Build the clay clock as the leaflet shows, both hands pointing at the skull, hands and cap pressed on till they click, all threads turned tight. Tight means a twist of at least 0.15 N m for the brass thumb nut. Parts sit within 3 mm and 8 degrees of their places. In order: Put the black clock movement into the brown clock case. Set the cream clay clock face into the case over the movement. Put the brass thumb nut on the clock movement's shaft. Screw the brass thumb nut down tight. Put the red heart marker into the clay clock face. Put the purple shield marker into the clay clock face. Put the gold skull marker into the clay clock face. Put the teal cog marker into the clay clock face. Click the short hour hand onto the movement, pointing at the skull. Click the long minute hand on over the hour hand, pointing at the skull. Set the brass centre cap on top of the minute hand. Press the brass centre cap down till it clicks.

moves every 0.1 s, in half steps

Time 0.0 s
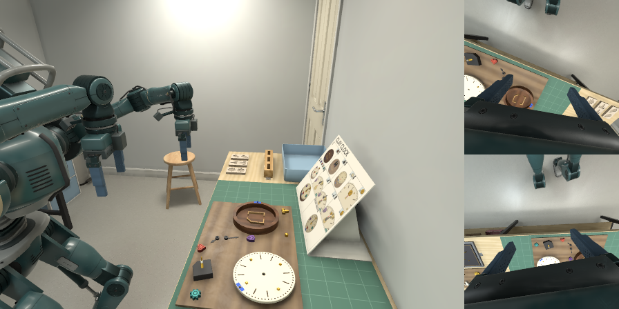C523 R428578390501600500495500600110e391535326 L458592469500600500496500600110e405553521

hold
R500496500 L500496500
R500484500e500484500 L500484500e500484500
R500466500e500466500 L500466500e500466500
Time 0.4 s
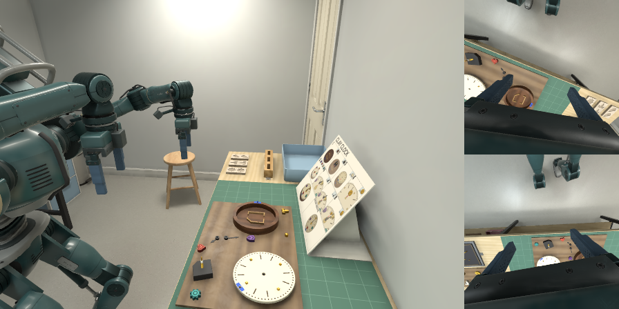C523 R429576390501600500495500600110e390534326 L458589469500600500496500600110e405552520

R500452500e500454500 L500452500e500454500
R500446500e499452502 L500446500e501452498
R500448500e499454502 L500448500e501452498
R500454500e500456500 L500454500e500456500
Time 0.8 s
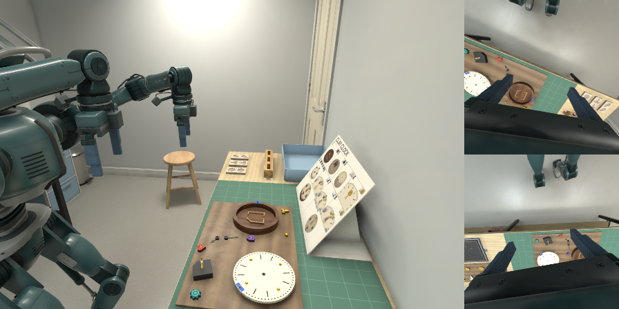C523 R428565390501600500495500600110e390524326 L458578469500600500496500600110e405542520

R500458500e500456500 L500458500e500456500
R500460500e500458500 L500460500e500458500
R500462500e500460500 L500462500e500460500
R500470500e501462498 L500470500e501464503
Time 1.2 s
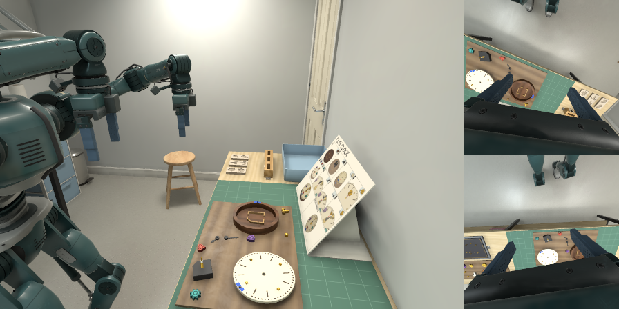C523 R428556390501600500495500600110e390515326 L458569469500600500496500600110e405533520

R500484500e501474498 L500484500e501476503
hold
hold
hold
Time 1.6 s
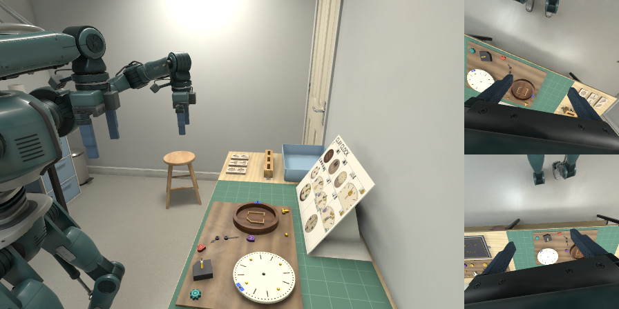C523 R429555390501600500495500600110e390512326 L458569469500600500496500600110e405530521

hold
hold
B502502499
B507506498
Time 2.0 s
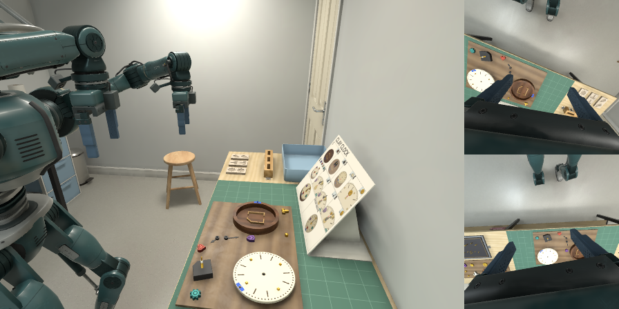C523 R429555390501600500495500600110e391512326 L458568469500600500496500600110e406530521

B513510496
B519515494
B524520492
B529524490
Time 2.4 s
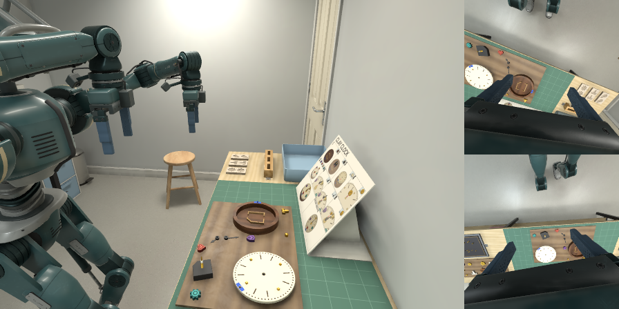C523 R436555396501600500497500600110e396512331 L467568474500600500498500600110e414530526

B533527489
B537530488
B541533487
B544535486
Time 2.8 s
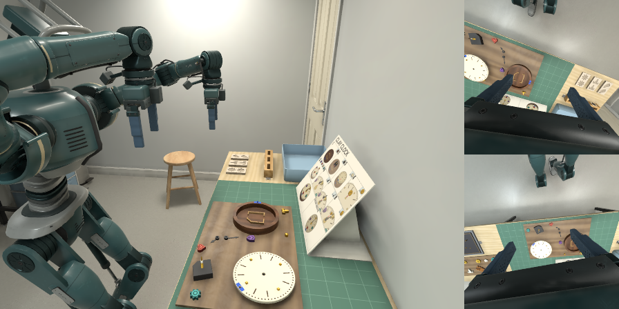C523 R451555406501600500501500600110e407512342 L485568483500600500502500600110e433530536

B545537485
B546537485
B546537485
B546537485
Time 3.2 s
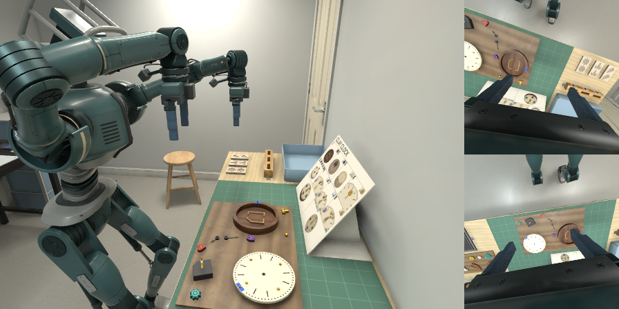C523 R467555416501600500505500600110e422512356 L504568492500600500506500600110e456530548

B545536485
B543535486
B540533487
B536530488
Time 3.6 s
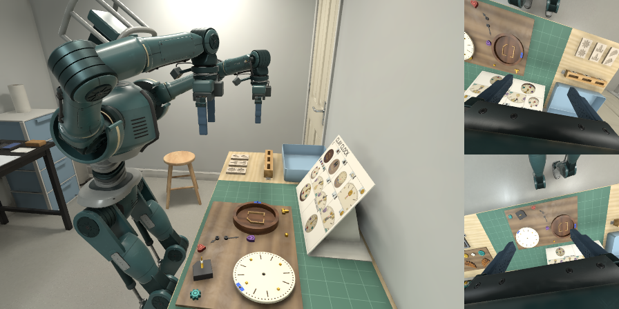C523 R486555427501600500509500600110e437512368 L526568501500600500510500599110e479530558

B532526489
B528522491
B523519492
B518515494
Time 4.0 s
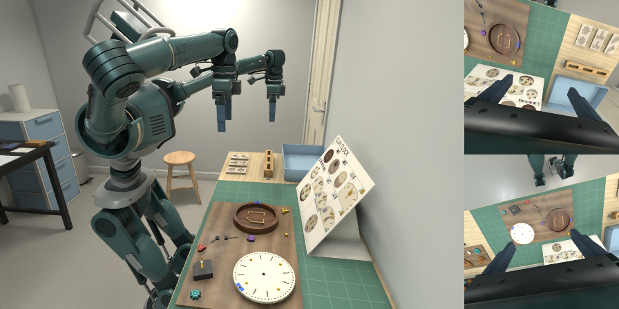C523 R496555432501600500512500599110e447512375 L538568505500600500513500599110e494530564

B512510496
B506505498
hold
hold
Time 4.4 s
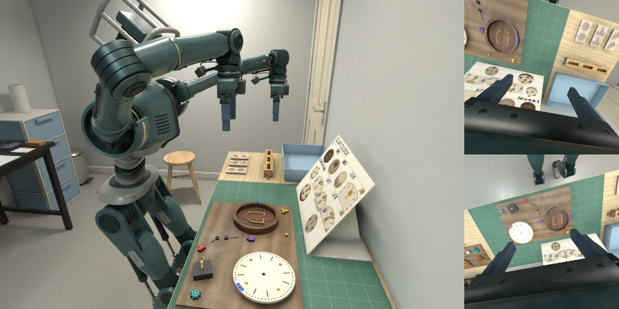C523 R499555434501600500513500599110e450512377 L542568506500600500514500599110e499530566

hold
hold
R499500497500502500460 L499498502
R491502482500508500460 L493482508
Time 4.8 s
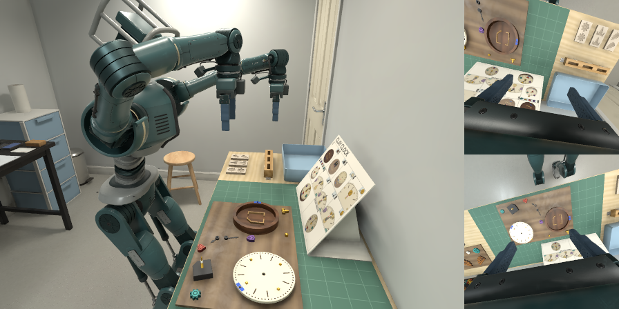C523 R498555433501600500514500599102e450512377 L541568507500600500514500599110e498530566

R481504462500514500460 L483468519
R472510440500522500500 L464470538
R466518427500528500500 L446482558
R461532421500532500500e440542448 L435494573
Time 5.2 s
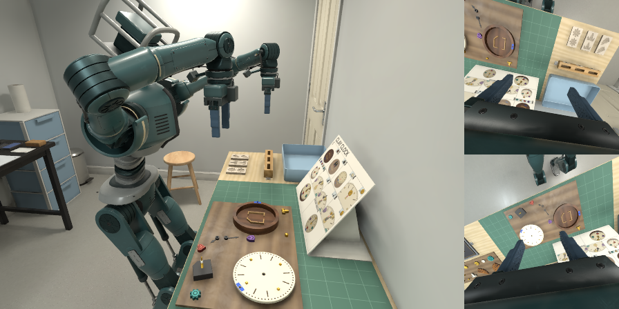C523 R492558420501600500531500595067e442517369 L533563516500600500514500599110e494528575

R461546421500536500500e435550448 L431500578499500502500
R465562424499536502500e442558455 L438504570
R468574432499536502500 L450512555
R475584443500536500500 L470522532
